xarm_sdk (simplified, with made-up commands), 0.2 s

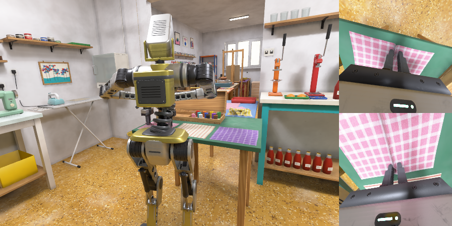R 318 40 13, 0 0 -100, 97 -23 0, 12. L 365 231 13, 0 0 -100, 97 -22 0, 12. Base. Camera -854 -284 399, 94 26 -23, 26 -97 -5
right.set_servo_cartesian([318.1, 40.4, 13.3, 179.9, 0.1, 76.9])
right.set_gripper_position(89)
left.set_servo_cartesian([365.5, 231.3, 13.2, 179.8, 0.1, 77.1])
left.set_gripper_position(96)
base.move(0.0, 0.0, 0.0)

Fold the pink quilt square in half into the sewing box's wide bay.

right.set_servo_cartesian([317.9, 39.4, 10.3, 179.9, 0.1, 76.8])
right.set_gripper_position(58)
left.set_servo_cartesian([365.7, 232.3, 10.2, 179.8, 0.1, 77.1])
left.set_gripper_position(57)
base.move(-0.1, 0.0, 0.0)
